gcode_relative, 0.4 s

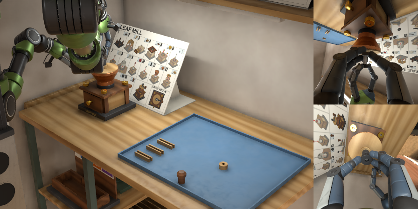R 557 271 238, -4 -2 -100, -95 -32 4, 18, tips 0 -18 145, 12 17 146, -12 18 146. L 496 326 198, 59 -57 -57, 70 71 0, 5, tips 0 13 145, 12 -7 146, -12 -11 146. Base. Camera -564 -1135 880, 64 64 -44, 70 -72 -3

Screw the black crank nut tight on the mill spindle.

T1 G91 G1 X-0.7 Y-1.4 Z0.4 A0.1 B-0.6 C-47.8 S2.3
T1 M100 (thumb) 0.0 -4.3 2.7
T1 M100 (index) 0.0 2.7 1.9
T1 M100 (middle) 0.0 1.7 1.2
T2 G91 G1 X-0.2 Y0.3 Z0.0 A0.0 B0.0 C0.0 S0.0
T2 M100 (index) 0.0 -1.4 0.4
T2 M100 (middle) 0.0 1.4 -0.4
